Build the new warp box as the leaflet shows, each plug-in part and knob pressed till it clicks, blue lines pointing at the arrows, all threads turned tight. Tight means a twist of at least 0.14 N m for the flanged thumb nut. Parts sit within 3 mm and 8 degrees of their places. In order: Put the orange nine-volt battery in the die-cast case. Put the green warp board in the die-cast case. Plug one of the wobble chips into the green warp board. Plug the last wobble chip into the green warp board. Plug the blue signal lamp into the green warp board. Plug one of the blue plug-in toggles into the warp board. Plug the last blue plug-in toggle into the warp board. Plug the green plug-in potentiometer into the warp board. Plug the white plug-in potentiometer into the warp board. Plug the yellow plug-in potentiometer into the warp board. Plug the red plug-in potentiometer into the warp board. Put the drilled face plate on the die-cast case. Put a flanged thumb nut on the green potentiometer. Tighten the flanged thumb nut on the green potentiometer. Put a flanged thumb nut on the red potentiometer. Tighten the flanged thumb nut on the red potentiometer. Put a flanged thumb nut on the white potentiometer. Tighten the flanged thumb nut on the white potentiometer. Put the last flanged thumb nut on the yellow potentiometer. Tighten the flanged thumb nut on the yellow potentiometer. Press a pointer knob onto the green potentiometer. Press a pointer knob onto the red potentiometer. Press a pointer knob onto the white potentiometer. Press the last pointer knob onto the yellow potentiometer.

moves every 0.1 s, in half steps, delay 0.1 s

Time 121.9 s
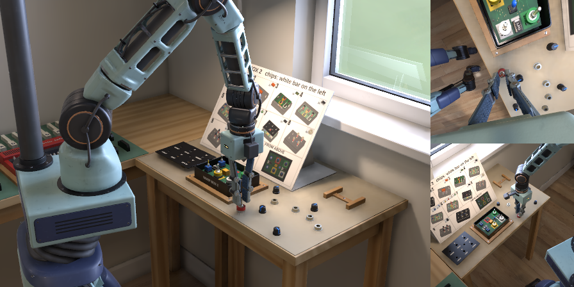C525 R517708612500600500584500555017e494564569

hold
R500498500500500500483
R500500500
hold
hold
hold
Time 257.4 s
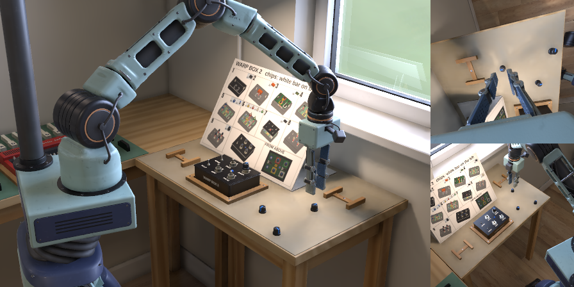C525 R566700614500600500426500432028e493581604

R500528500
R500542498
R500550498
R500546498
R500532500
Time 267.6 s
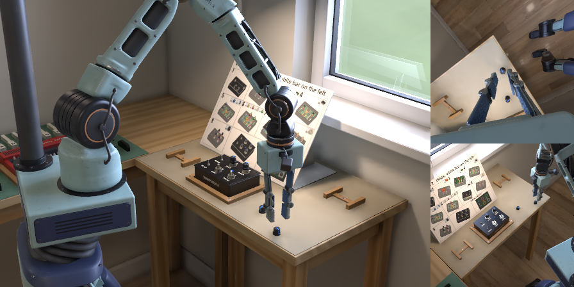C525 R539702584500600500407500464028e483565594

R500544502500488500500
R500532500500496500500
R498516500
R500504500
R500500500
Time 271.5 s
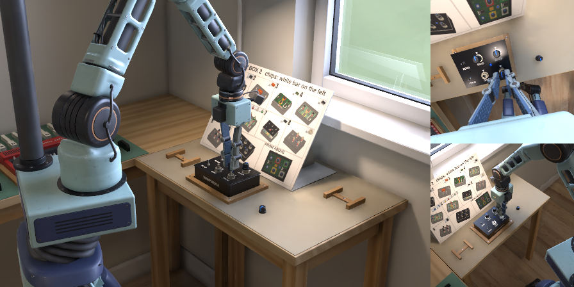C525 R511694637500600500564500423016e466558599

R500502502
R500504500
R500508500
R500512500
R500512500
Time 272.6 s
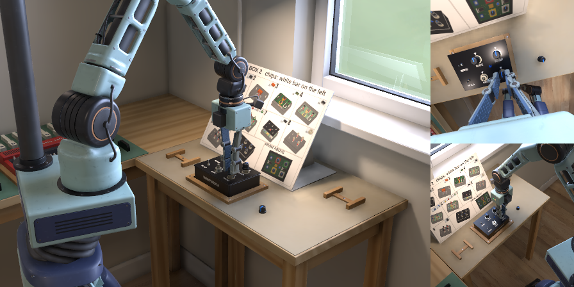C525 R511697637501600500564500423016e467559601

R500516500
R500524500
R500530500
hold
hold
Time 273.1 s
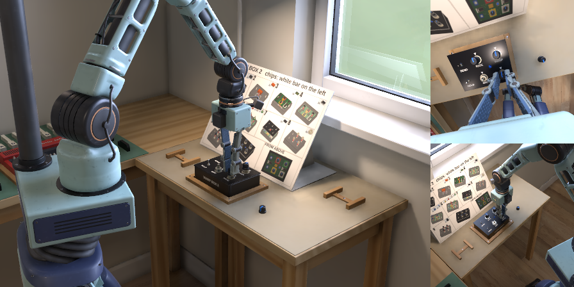C525 R511698637501600501564500423016e468560602

R500520500
R500514500
R500508500
R500506500498500500510
R500504500500500500508
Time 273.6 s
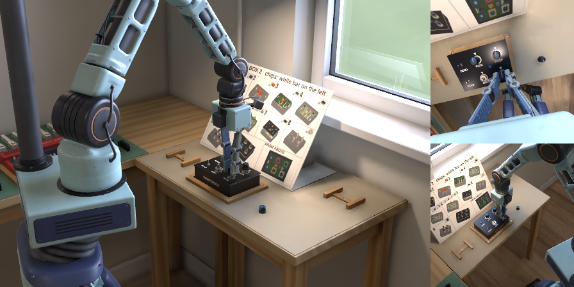C525 R511698637501600500564500423016e468560601

R500502500
R500498500500500500500
R500498500
hold
hold
hold
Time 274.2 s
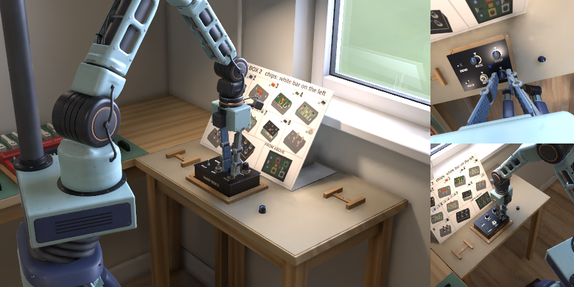C525 R511698637501600500564500423024e468560601

hold
R502482498
R505464493500502500504
R519456474500518500500
R537462453500538502500
R551478437500564502500
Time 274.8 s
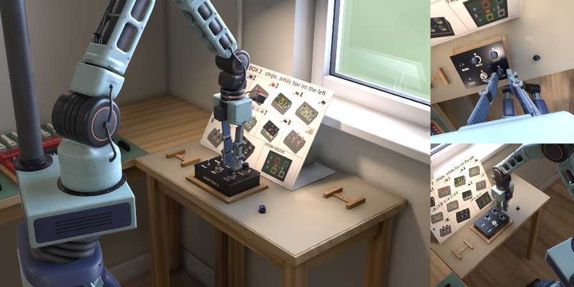C525 R513691635501600500560499420028e466557598

R558494429500586500500
R559506424500598500500
R556514429500602500500
R540532449500600500500
R525546471500594500500
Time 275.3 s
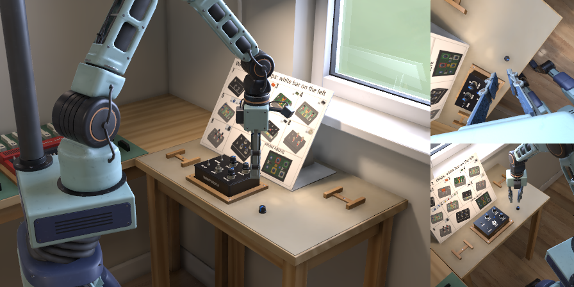C525 R528690616500600500484500401028e470557595

R512546486500572500500
R503534496500544500500
R500518500500522498500
hold
hold
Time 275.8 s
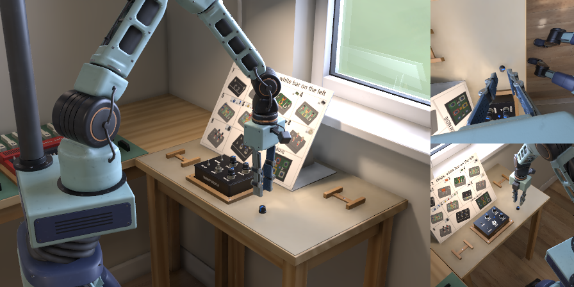C525 R531700612500600500432500426028e474563601

hold
hold
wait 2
R500514500500498500500
R500528500500496500500
R500542500500496500500
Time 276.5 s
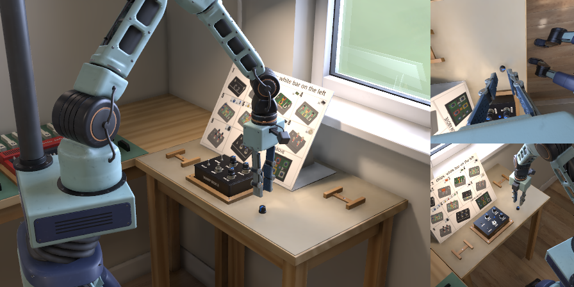C525 R531701612501600500433500426028e474564602

R500550498500496500500
R502544498
R502532500
R500518500
hold
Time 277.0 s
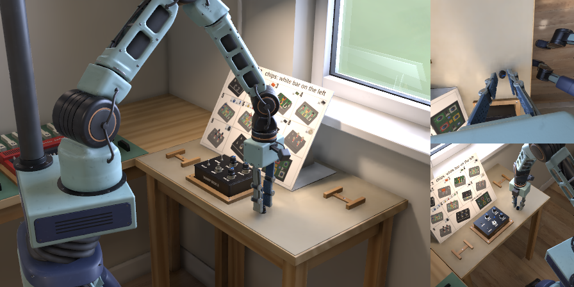C525 R531712612500600500435500424028e481570604

hold
R500498500500500500472
hold
hold
hold
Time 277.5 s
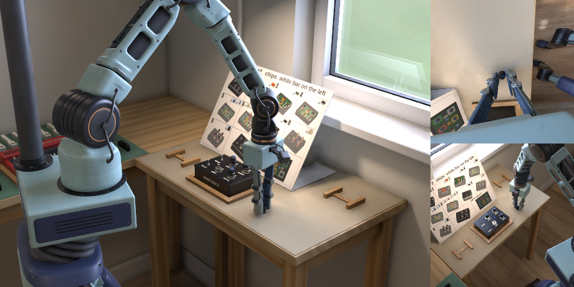C525 R531712612500600500435500424017e481570604

hold
hold
hold
hold
R500484500500494500500e488494501
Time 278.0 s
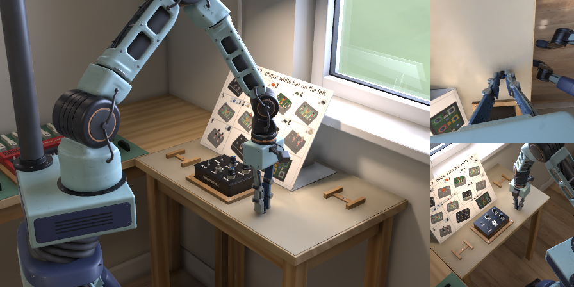C525 R531712612500600500435500424016e481570604

R500466500500486500500
R498446500500460500500
R500434500498430500500
R498424502498408500500
R493424509498396500500
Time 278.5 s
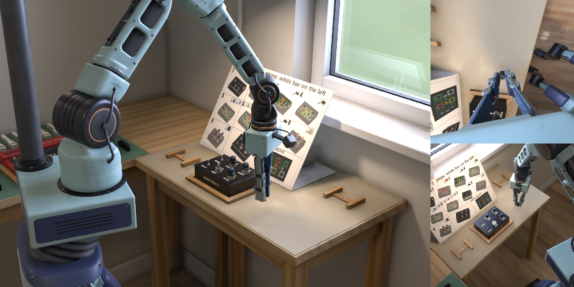C525 R531702612501600500461500408016e476563599

R477440527498394500500
R460458549500392500500
R447480565500390500500
R442494569498390500500
R442502571498392500500
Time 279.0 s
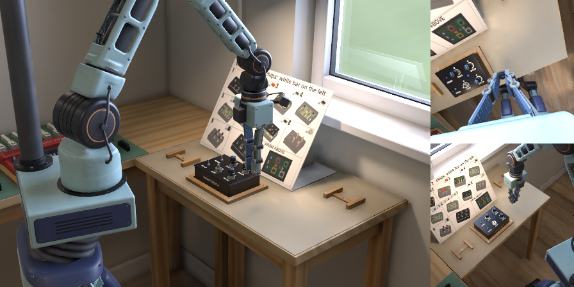C525 R523687621501600500558500418016e469555590

R442502573500392500500
R442500571500394502500
R442502569500392502500
R451514560502394500500
R461524547502400500500e512514519
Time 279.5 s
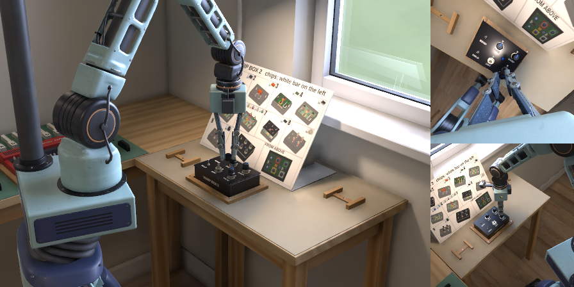C525 R508688641500600499600500507016e469555593

R477528527500424500500
R491526511500450500500
R498516502502476500500
hold
R500498500500500500500
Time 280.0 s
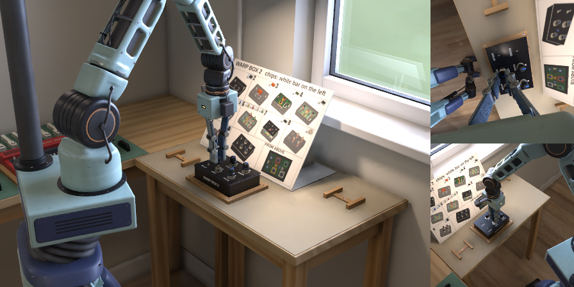C525 R502694648500600500577500564016e472559596

hold
hold
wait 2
R500502500
R502504502
R504504502
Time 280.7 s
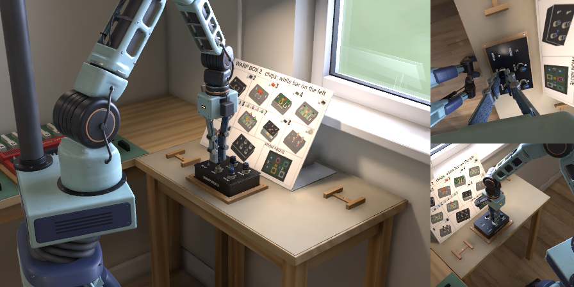C525 R502694648500600500577500564016e472559596

R502504500
R500506500
R500508500
R500510500
R500512500
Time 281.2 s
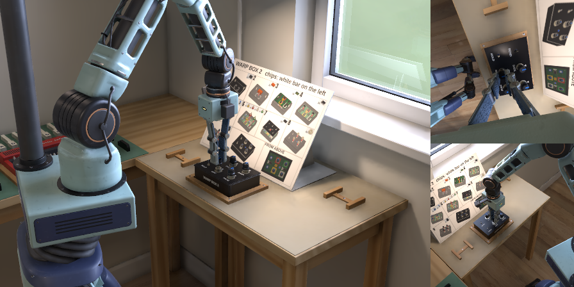C525 R503695648500600500577500564016e473560597

R500512500
R500508500
R500504500
R500500500
hold
hold
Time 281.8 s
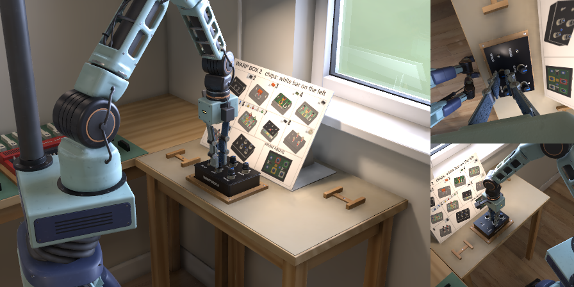C525 R503697648500600500577500564016e474561598

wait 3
R500508500
R500518500
R500524500
R500530500
hold
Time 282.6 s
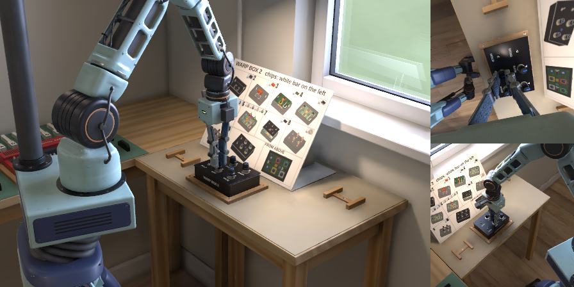C525 R503698648501600500577499564016e474561598

hold
R500520500
R500514500
R500510500
R500506500500500500510
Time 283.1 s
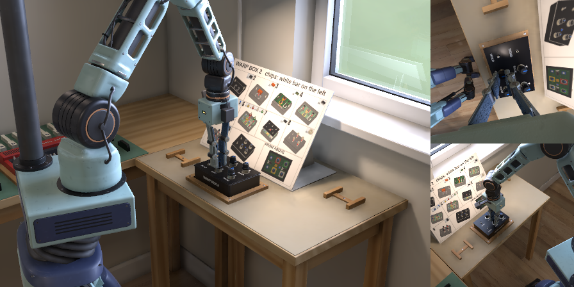C525 R503698648500600500577500564016e474561598

R500504500500500500508
R500500500
hold
hold
hold
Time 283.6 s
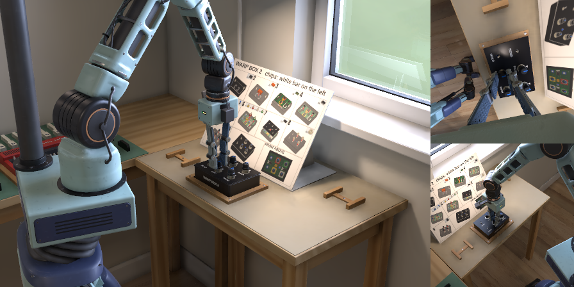C525 R503698648500600500577500564024e474561598

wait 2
R500482500
R500462500500500500540
R493436495500500500540
R484424486500500500540
R466430470500500500540
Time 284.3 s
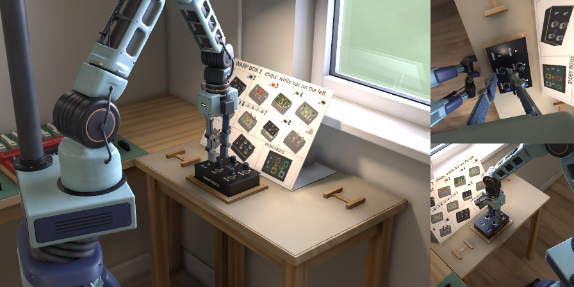C525 R502690648500600500577500564036e471557594

R451448458500500502540
R453466461498500502540
R466480470498500500540
R482494486498500500540
R494498497498500502532
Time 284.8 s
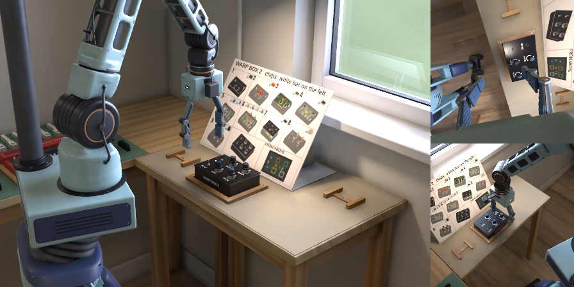C525 R492677639501600500577499564106e459547582

R500500500
R502502500500500500500
hold
hold
hold
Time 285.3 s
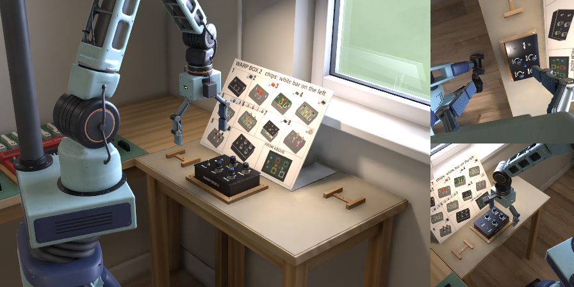C525 R491677638500600500577500564138e459547582

hold
hold
hold
hold
hold
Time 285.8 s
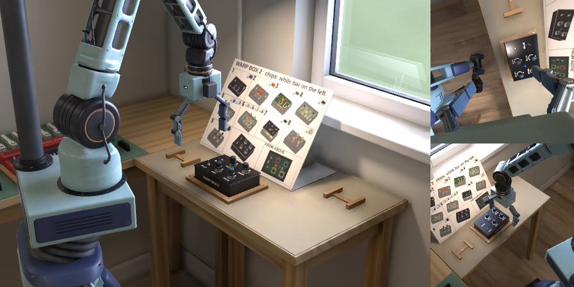C525 R491677638500600500577500564138e459547582

hold
hold
hold
hold
hold
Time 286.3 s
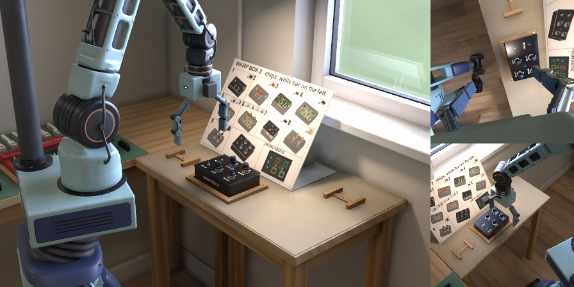C525 R491677638500600500577500564138e459547582

done
